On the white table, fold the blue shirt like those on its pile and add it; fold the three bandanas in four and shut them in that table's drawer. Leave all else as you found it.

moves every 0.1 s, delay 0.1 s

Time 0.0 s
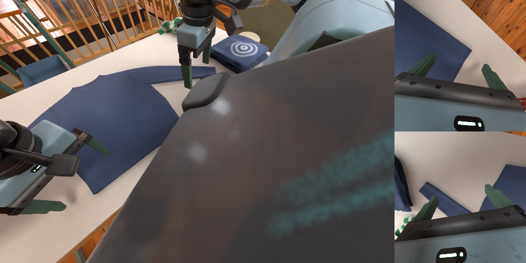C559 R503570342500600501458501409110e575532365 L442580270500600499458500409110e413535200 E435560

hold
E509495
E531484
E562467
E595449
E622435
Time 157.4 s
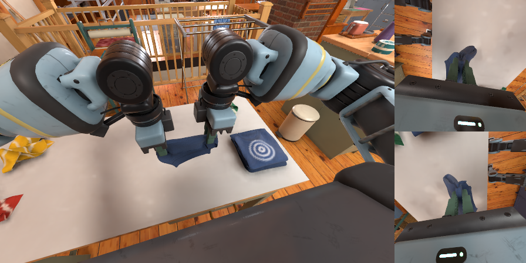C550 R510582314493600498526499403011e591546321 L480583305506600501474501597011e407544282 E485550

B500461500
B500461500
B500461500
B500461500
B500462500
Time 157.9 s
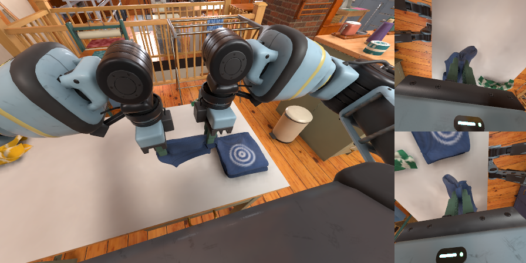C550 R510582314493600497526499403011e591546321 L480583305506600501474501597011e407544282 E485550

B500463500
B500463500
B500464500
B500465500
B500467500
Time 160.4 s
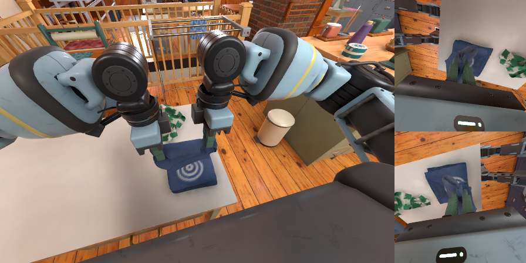C550 R509583309497599483527484405011e585548321 L479583300510599487475515596011e403548280 E485550

R500504489488499497500 L500503488487501496500e497502498
R501505490488499496500 L501503489488500496500e496496498
R502508490488499496500 L502506490488500497500e498502499
R502511490487499497500 L502511490488501497500
R502514491487499497500 L503514491488501497500
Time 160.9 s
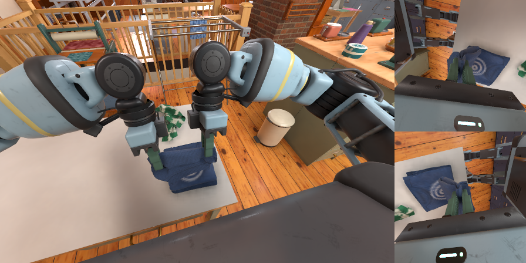C550 R510586303504592461527462412010e583553321 L480586295516592465478538590011e403550280 E485550

R502516493489499497500 L502516493488501497500
R500514500492499498500e498503500 L500515500491501498500
R498512507495500498500e497494501 L498512507495501499500
R496510516e496496501 L496510515498500499500
R494510521e493500501 L494510521
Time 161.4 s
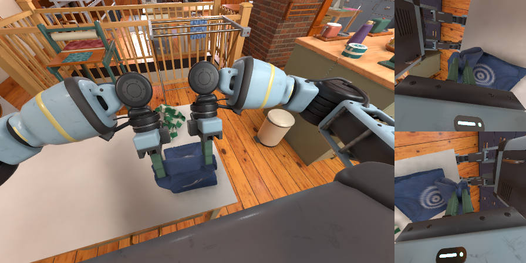C550 R510593302508585448526447419010e581556321 L480593294519585451482552583011e405556280 E485550

R494510522 L494511521
R495510520500500500500 L495510519
R496509515 L496509515
R497507511 L497506511
L498503505
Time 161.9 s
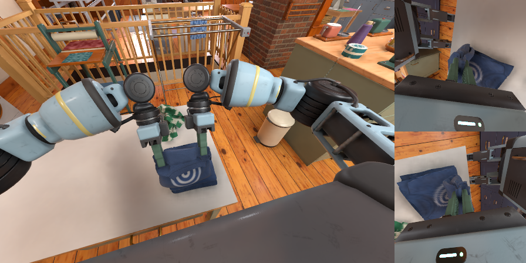C550 R507599313508584447525447419010e576557322 L477599305520585450482553583011e408558281 E485550

R500501501
R500500500 L500500500
hold
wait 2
L500500500499500500500
hold
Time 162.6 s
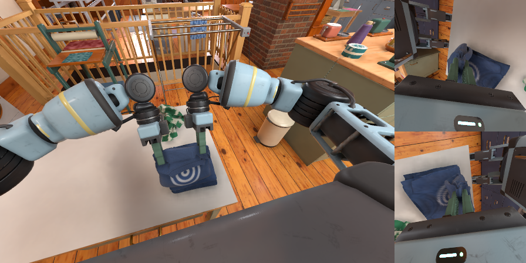C550 R506600314508585447525447419010e576557322 L476599306520585451481552583011e408558281 E485550

hold
hold
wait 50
R501494498 L501494497
R502488495 L502488495
R504483491 L504483491
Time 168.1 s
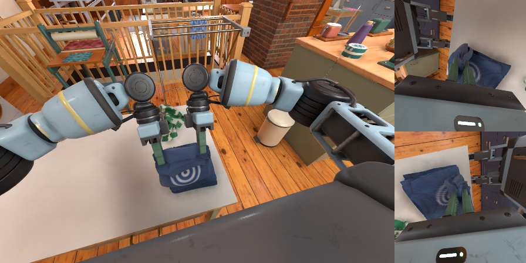C550 R507597313508585447525447419010e577556322 L477597305520585450481553583011e408558281 E485550

R506482487e509485501 L506482487
R508486484e513481500 L509486484e498493500
R511492482e516488498 L511492482
R514495481 L514496481
R516499480 L515500480
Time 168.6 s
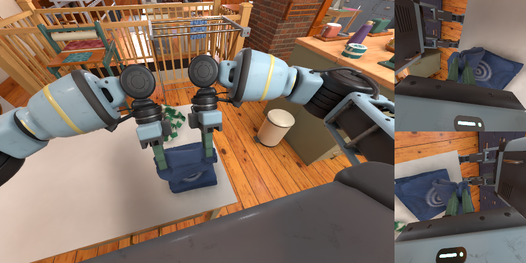C550 R512591304508585448525447419010e584550321 L482591296520585450481553583011e407555282 E485550

R511505486 L511505486
R505512494 L505511494
R499513506 L499513506
R496511516 L496512516
R494511521 L494511521
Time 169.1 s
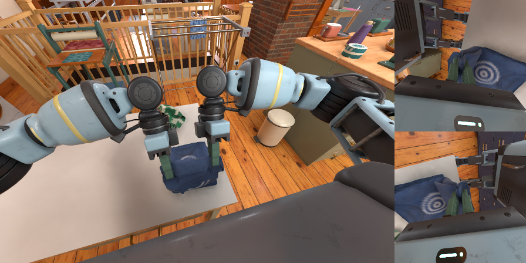C550 R514596303508584447525447419010e586553321 L484596295520584450482553582011e409558282 E485550

R494511522500500501500 L494511521
R494511521 L494511521
R494512520e490501502 L495512520
R495513520 L495513519
R495514519 L495514519e507500503
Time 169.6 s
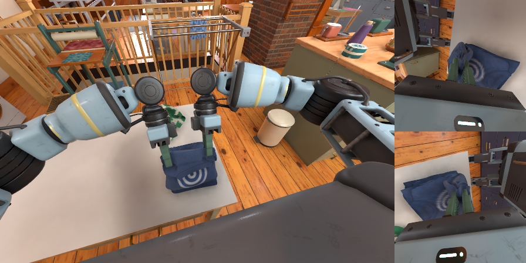C550 R511602315508584447526447419010e581555322 L481602307520584450482553583011e413560283 E485550

R495515518 L495514519
R495515519 L495514518
R495515518 L495515518
R495515517 L496515517
R496513514 L497512513
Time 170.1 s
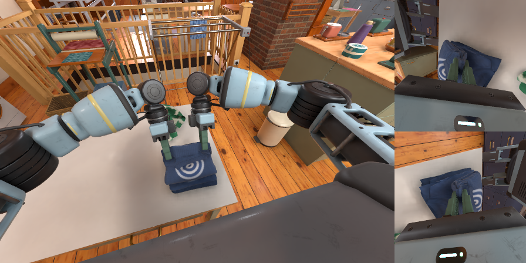C550 R508610325508584447526447419010e574559322 L479610317520584450481553583011e418562285 E485550

R498509510 L497509509500500500500
R499504505 L498505505
hold
R500500500
hold
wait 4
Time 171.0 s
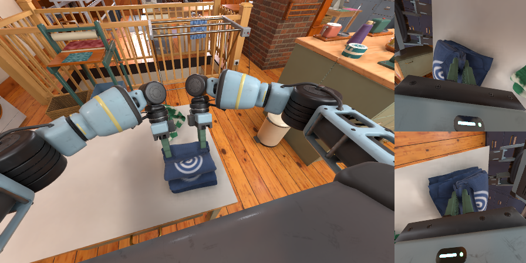C550 R508613327508584447526447419010e572560322 L478612319520584450481553582011e420563285 E485550

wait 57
R500498499499499499500 L500498499499500500500
R501496497497499499500 L501496498497501499500
R501495495494499498500 L501495496494501498500
R502496494492500498500 L501495494492501498500
R502498492491499498500e494499500 L502497492491501498500e506501501
R502500491491499498500e494498501 L503500491491500497500e505500501
